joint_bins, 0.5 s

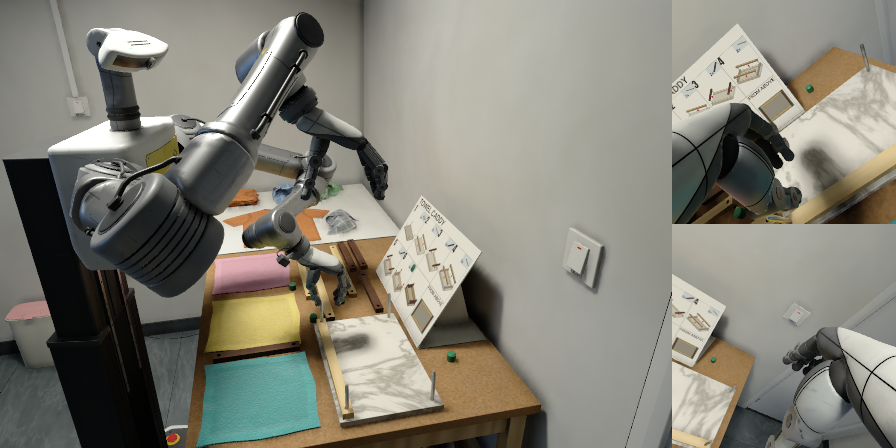R joints 73 78 -28 118 -96 101 -126, 499 -260 515, 0 0 -100, 100 0 0, 104, tips 9 -10 133, 25 112 135, 7 113 135, -11 113 131. L joints 69 27 -96 130 29 -105 125, 471 -16 145, 1 2 -100, -99 -13 -1, 31, tips 15 -27 134, 25 -74 135, 7 -74 135, -12 -75 131. Torso joints 785. Base. Camera 465 -1010 771, 3 92 -39, 100 -4 -2

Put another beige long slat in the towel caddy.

127 128 128 128 128 127 128 255 128 128 128 128 128 128 128 128 128 128 128 128 116 184 116 163 102 146 121 75 128 128 128 128 128 128 128 128 128 128 128 128 128 128 128 128
